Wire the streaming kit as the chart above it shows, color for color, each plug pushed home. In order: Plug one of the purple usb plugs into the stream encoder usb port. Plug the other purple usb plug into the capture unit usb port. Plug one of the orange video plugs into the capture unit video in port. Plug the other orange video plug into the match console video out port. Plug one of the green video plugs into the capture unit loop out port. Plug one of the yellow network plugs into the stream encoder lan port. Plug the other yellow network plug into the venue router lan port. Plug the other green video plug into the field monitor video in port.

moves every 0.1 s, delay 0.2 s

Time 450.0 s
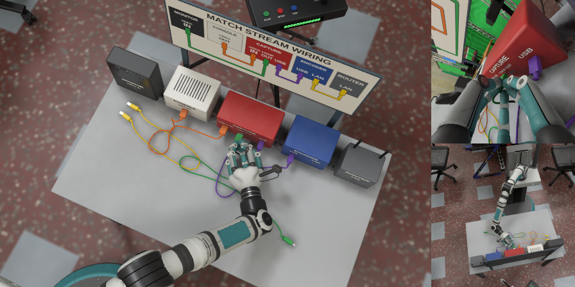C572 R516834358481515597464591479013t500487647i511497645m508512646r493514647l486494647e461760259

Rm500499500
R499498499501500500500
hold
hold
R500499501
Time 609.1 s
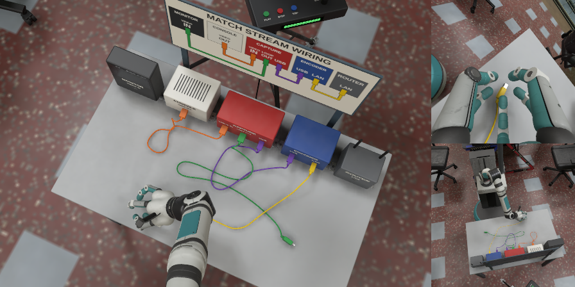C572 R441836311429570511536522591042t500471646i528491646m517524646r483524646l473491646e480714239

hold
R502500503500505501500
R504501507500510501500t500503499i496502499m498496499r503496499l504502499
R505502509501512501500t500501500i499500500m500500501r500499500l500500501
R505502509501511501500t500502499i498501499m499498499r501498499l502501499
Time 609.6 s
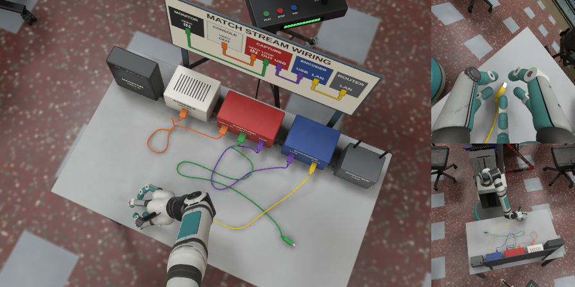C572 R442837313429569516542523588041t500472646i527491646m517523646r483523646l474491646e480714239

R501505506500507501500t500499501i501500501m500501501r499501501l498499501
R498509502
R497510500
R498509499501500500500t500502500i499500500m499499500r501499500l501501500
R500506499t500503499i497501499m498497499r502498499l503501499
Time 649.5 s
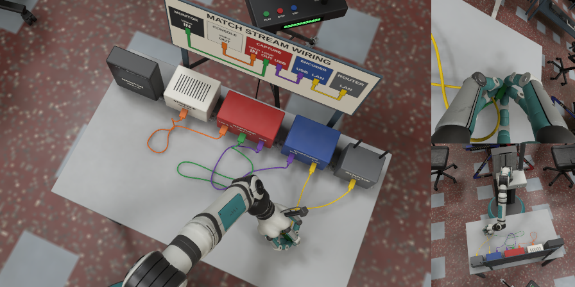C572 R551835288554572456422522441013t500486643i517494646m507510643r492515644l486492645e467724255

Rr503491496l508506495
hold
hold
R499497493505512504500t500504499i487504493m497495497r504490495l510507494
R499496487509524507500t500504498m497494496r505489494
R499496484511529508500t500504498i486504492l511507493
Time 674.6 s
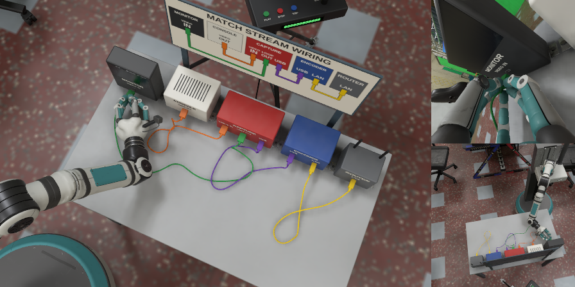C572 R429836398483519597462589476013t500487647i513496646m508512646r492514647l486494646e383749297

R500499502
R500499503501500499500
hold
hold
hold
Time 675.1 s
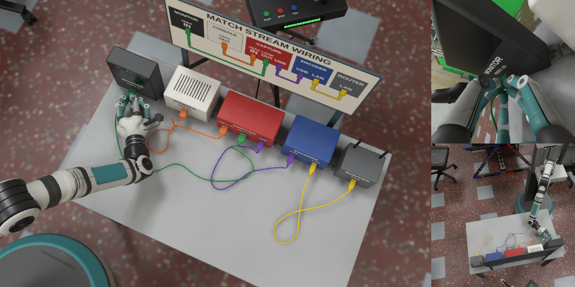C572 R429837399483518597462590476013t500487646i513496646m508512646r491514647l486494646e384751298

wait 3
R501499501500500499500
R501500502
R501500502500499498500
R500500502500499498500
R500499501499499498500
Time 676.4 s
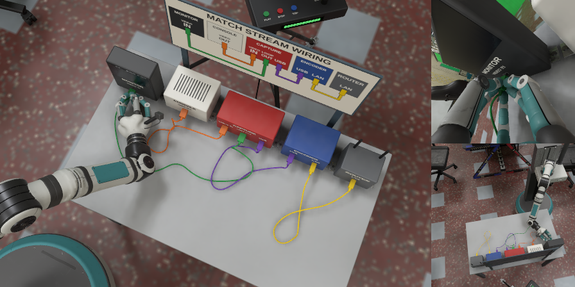C572 R429838399481520596466591475014t500487646i513496646m508512646r491515648l485494647e384751298

R501499500499501504500
R501499500499501505500
R500500501499501505500
R500500501
R500500501499500500500
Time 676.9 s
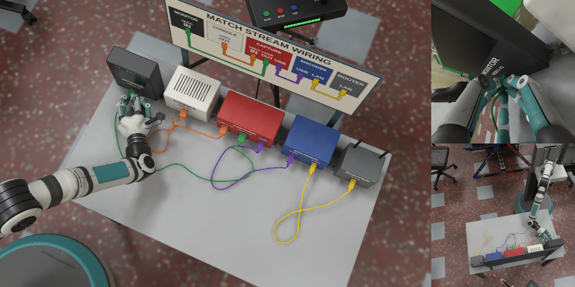C572 R430838399481520596460588474014t500487646i513496646m508512646r491515648l485494647e384752298

R500499500499500498500
R500498500499500497500
R500499501
R500499501500500499500
hold
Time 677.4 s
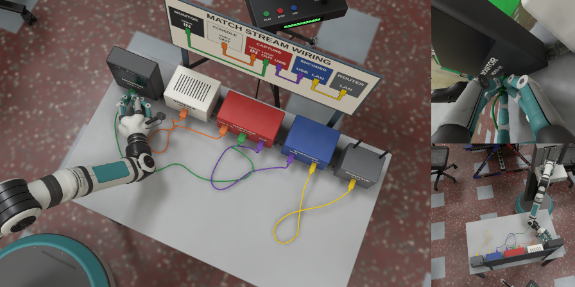C572 R430838399481522596462588472014t500487646i513496646m508512647r491516648l485494647e384751298

hold
R500498500501503499500
R499497500501507499500
R498496500501511499500
R498497499501514498500
R499497498501515498500
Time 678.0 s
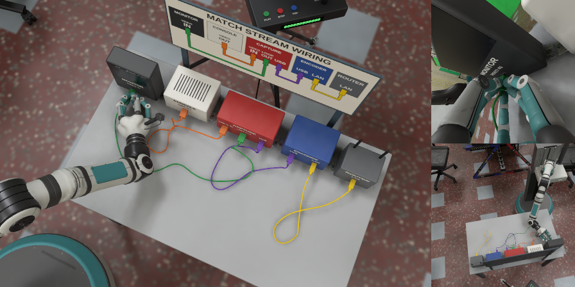C572 R430838399487521597461589476015t500487647i513496646m508512647r491516648l485494647e382748298

R499498498500514498500
R499498499500509499500
R500498500500504499500
hold
hold
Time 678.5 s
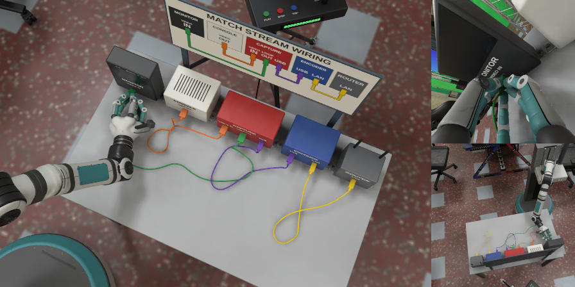C572 R429838398508521597459590484014t500487646i513496646m509512647r491516648l485494647e378742300

R500497500500506499500
R499496499500512498500
R498496499500514497500
R498497499500514496500
R498497500500514496500
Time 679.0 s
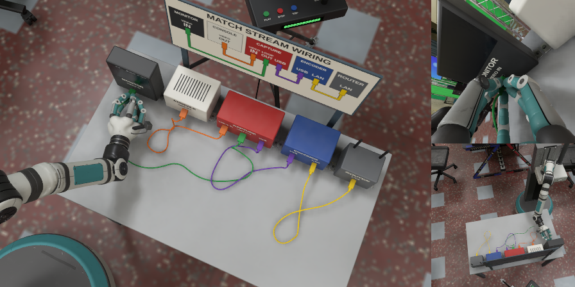C572 R429837398521521596459591489014t500487646i513496646m508511646r491516648l485494647e375738301

R498497499500513497500
hold
hold
R501498500500501500500
hold
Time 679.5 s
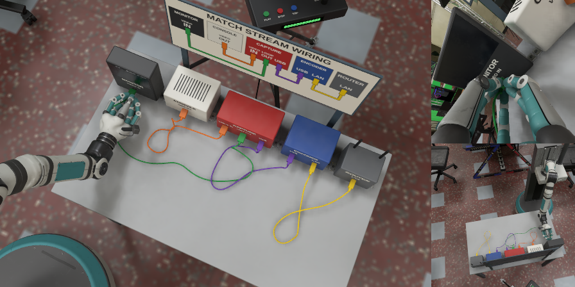C572 R429837398536520591462592495013t500487646i513496646m508511646r491516647l485494647e370736304

hold
R500499500500502499500t500502499i498500499m499498499r501494498l504503498
R499499500t500505497i494502497m496494496r504490495l509504495
R498499501500502500500
R498498501500503500500
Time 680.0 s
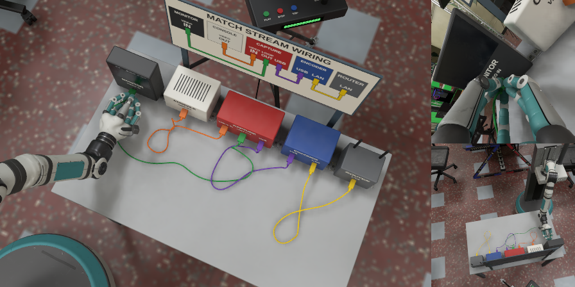C572 R429837398538520590462592495012t500488646i512496645m508510646r492515647l486494647e369735305

R498498501500503499500
R498499501500503499500t500504498i495501497m497496497l507505496
R498499501t500505498i494502497m496495497r503490495l508505496
Rt500506497i493502496m496494496r504489494l509506495
Ri492503495m495493495r505488493l510506493
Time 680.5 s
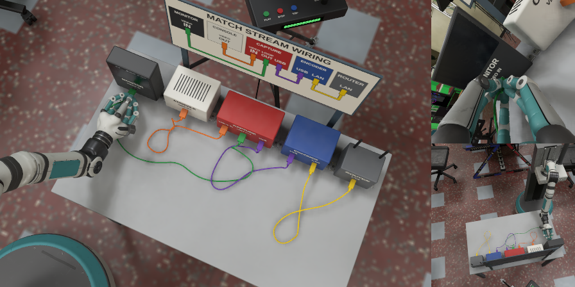C572 R428837398542520588462593497009t500489645i510497644m506509644r494514646l488493646e368735306

Rt500507496i491503495m494492495r505487493l511506493
Rt500508495i490503494m494491494r506486492l512507492
Rt500509495i489503493m494490493r506485491l513507491
Rm493489493l514508491
R500500501t500510494i487504492m492489492r507484490l515508490
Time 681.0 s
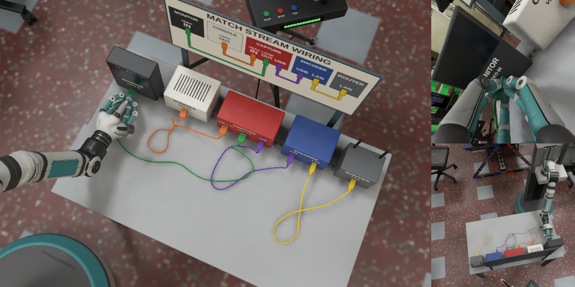C572 R428837398542521588462593497007t500490645i509497644m505508644r495514646l489493645e367735306

R501501501t500511494i486504491m492488491r508483489l516509489
R501501501501499500500t500511493i485505490m491487490r508482488l517509488
R502501501t500512492i485505489m490486489r509481487l518509487
R502501502500499500500t500513492i483505488m490485488r509480486l519510486
R502501502t500513491i482506487m489484487r510479485l520510485
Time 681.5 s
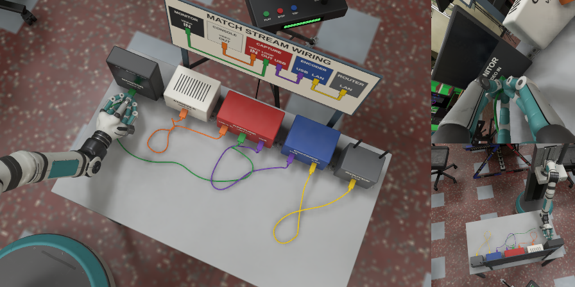C572 R428837398542520589462593497006t500491645i509497644m505508644r495513646l489493645e368736306

R502500503499499500500t500514491m488483486r510478484l521510485
R502500503i481506486m488482485r510478484l522511484
Rt500515490i480506485r510477483l522511483
hold
hold
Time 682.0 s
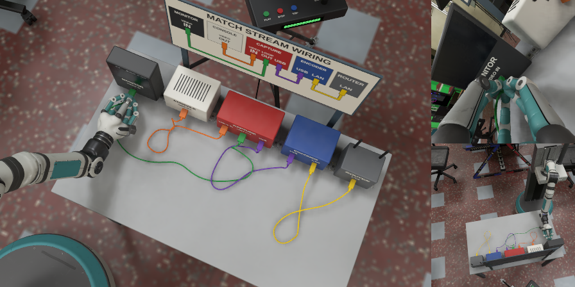C572 R428838398540521589462592496005t500491644i508498644m505508644r497513645l489493645e369736306

R501499503501500502500
R501499503502501504500
R501498504502501505500
R500498504501501505500
R501498504501501504500
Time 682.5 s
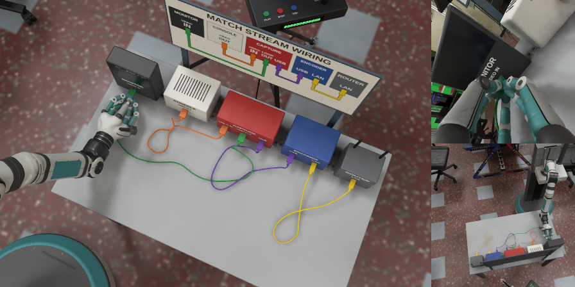C572 R428838398540521589458591498005t500491644i508498644m506508644r497513645l490494645e369736306

hold
hold
R501499504500499498500
hold
hold
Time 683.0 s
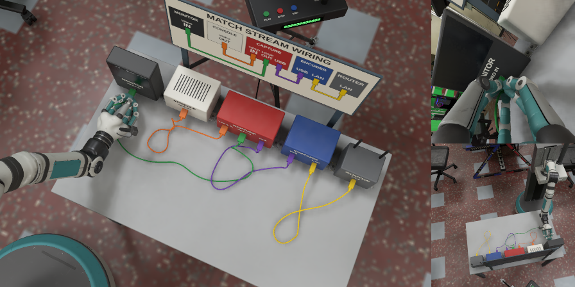C572 R428838398540521589455589499005t500491644i508498644m506507644r497513645l490494645e368736306

R501498504500500499500
hold
hold
R501499505t500516489i478507483m486480482r511475481l524512481
R502499505500500499500t500518488i476507481m485479480r512474479l526512479
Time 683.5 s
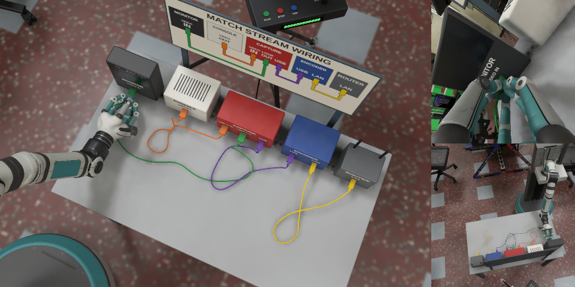C572 R428838398540521589456590499005t500491644i508498644m506508644r497513645l490494645e368736306

R502499506r512473478l527512478
R502499507499499499500t500518487m484479479
R502499507499499498500
R503499507
R503499508
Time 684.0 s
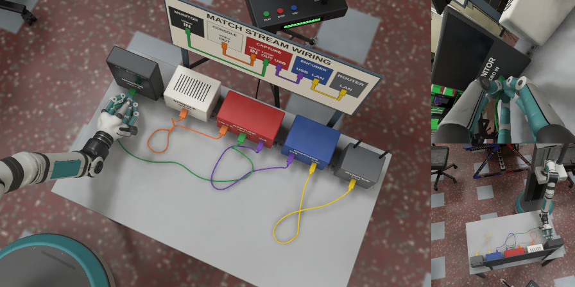C572 R428838398540521589457590498005t500492644i508498643m506508644r497513645l490493645e369736306

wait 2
R502499507t500516489i477507482m485479481r512474480l525512480
R502498505501500499500i478507483m485480482r511475481l524512481
R501498503502500498500t500515490i479506484m486481483
R501498502502500497500r511476482l523511482
R500497502502500497500r510476482
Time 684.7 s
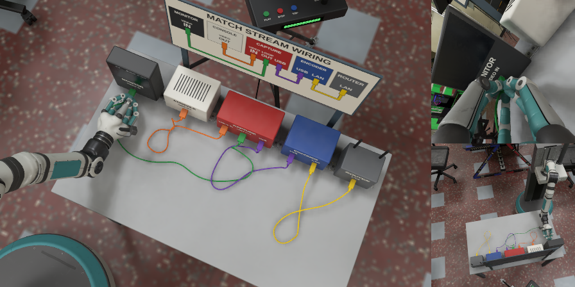C572 R428838398541520589458591499005t500492644i508498643m506508644r497513645l490493645e369736306

R500496502502499498500i480506485m487482484r510477483
R501497502502499498500t500514491l523511483
R501498502502499499500l522511483
R501498503502501500500
R501498503501502500500
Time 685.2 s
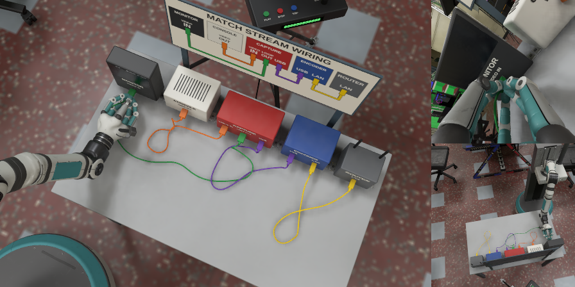C572 R428837398540516590461592501004t500492644i508498643m505507644r497513645l490493645e369738306

hold
R501498503499499499500t500498503i502499503m503504503r496496502l496502502
Rt500500503i500500503r497495502
Rt500501502r495498501l497502501
Rt500504500i495501500
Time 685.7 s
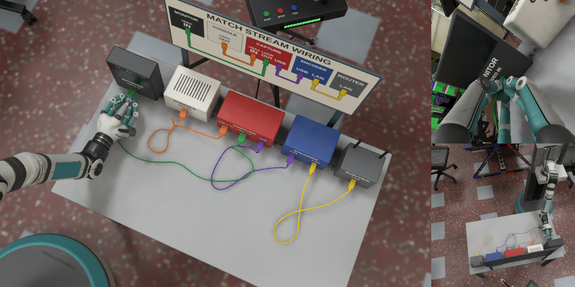C572 R428837398541516590461592501008t500491646i511497646m508510646r495513647l487494647e369737307

Rt500506500i493501502
Ri492501502
R501500504500500498500t500506500i490501499
R501500504499499497500t500507499i490503495m496495497r500492497l505501498
R501501505499499497500t500511493i478506488m490486491r507482491l515504492
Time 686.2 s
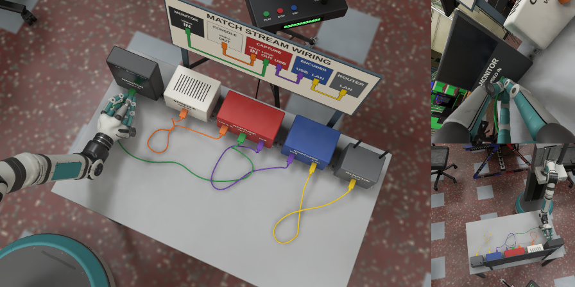C572 R428837397541515590463593501009t500496648i509498651m509512647r494516648l485496647e369737306

R502500506499499497500t500517487i467509479m484478483r513473482l524507484
R501501506498499497500t500519485i463510475m484477481r515470479l526507482
R501500506498499497500
Rm485478481
hold
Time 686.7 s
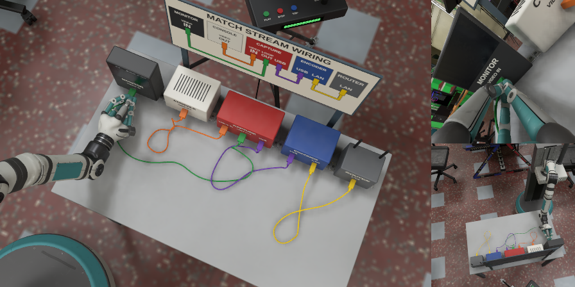C572 R429837398541515590468595498003t500499646i508500651m506510646r496515647l490495645e369738307

hold
hold
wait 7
R499501506
hold
hold
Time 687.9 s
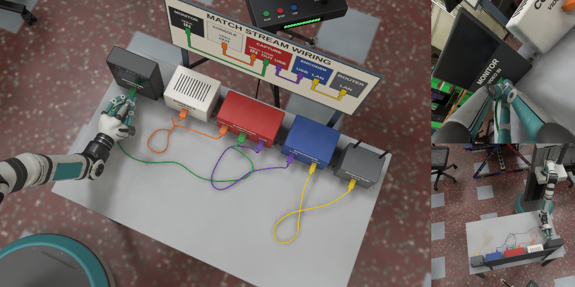C572 R429837397542515590468595499003t500499646i509500651m506510646r496515648l490496645e369738307

hold
hold
hold
hold
hold
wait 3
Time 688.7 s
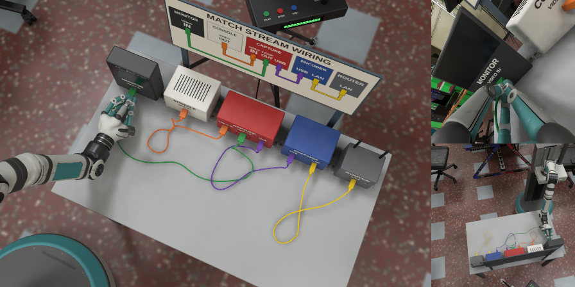C572 R429837398542515590469595499003t500499646i509501651m506510646r496515648l490496646e369738307

hold
hold
hold
hold
hold
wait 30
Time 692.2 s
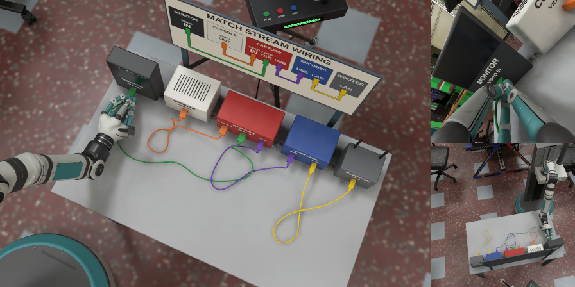C572 R429837398541515590469595499003t500499645i509501651m505510646r496515648l490496646e369738307

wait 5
R500500505t500520485i459510470m483474477r516469475l527510478
Rt500521484i458510469m483474476r516468474l528510477
R500501506
R500501507499499501500m483474476
R500501508
hold
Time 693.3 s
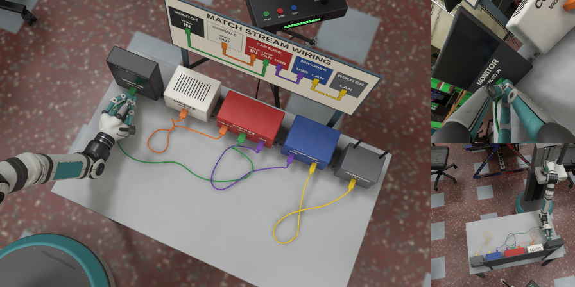C572 R429837398541515590468595498002t500500645i508501651m506510646r497515647l490496645e370738307

R500501509
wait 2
R500501510498499500500
R499501510496499500500
R499501511496499501500
R499501511497499501500
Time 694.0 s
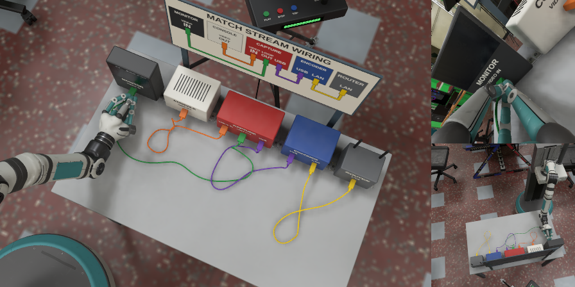C572 R429837398541517590468595496002t500500645i508501651m505510646r497515647l490496645e369737306

R499502512
hold
R499503512
hold
hold
R500502509
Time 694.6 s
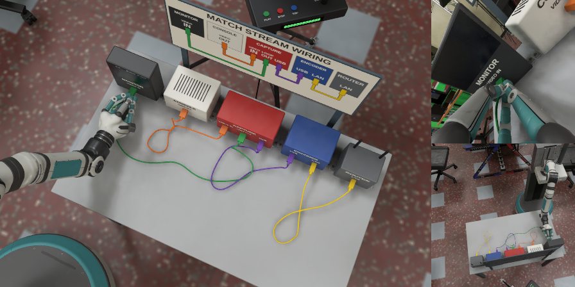C572 R429837398541520589468595494002t500500645i508501651m505510646r497516647l490496645e369737306

R500501506
R500500503
R499500501
R499500499
R498499498499499501500t500520485i459510469r515469474
R499499497497498500500t500513490i468507478m487479483r513476481l522508484
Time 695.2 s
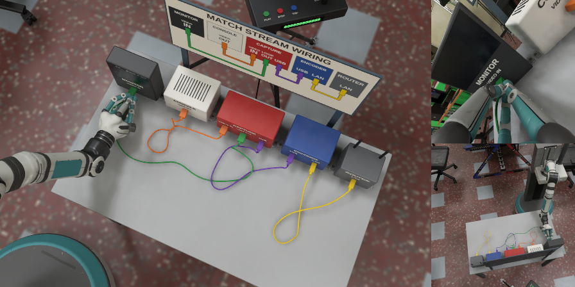C572 R429837398541520589468595493002t500500645i508501651m505510646r497515647l490496645e369736306

R501499495495497499500t500502497i485501490m494489494r507484492l512505495
R502498493494497497500t500490501i503496496m501499500r499495498l500501500
R504497492493496496500t500493501i499498495m500498500r500494499l503503500
R505496492491494494500t500491502i501498496m501502501r498497500l500502500
R506495492489492492500t500494502i498500497m500501501r499497499l502503499
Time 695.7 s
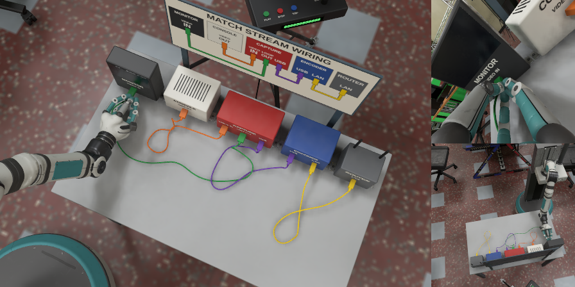C572 R430837396537526589472595484003t500495645i512496649m507508646r494512647l488494647e369733303

R506492491487490490500t500492502i501500498m502504501r498501499l499501499
R507487490486489489500t500496501i499501498m500501500r500500499l501501498
R505480489484488491500t500494501i502500499m502504500r498503500l498500499
R503474487482487493500t500498500i500500499m501501500r500501500l500500499
R501470485483488495500t500495500i504499500m503504500r498504500l496499500
